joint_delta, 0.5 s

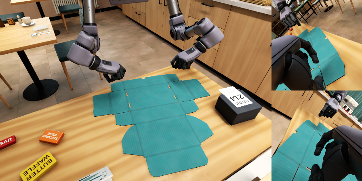R joints 23 7 98 61 -109 -65, 492 -154 80, 0 22 -98, 0 98 22, 9, tips 15 29 109, 22 63 110, 5 43 75, -11 40 66, -27 37 60. L joints 18 11 103 63 -109 -65, 463 183 62, 0 -17 -98, 1 98 -17, 15, tips 15 -25 108, 23 -68 109, 5 -43 74, -11 -40 66, -27 -37 60. Torso joints 438. Base. Camera 1144 -178 567, -74 13 -66, 20 98 -4

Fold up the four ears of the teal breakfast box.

R604381292406580425498t501501499i500495498m500500499r500500500l500500499 L487485457469527448499t500500500i500501500m500500500r500500500l500500500 B500500500
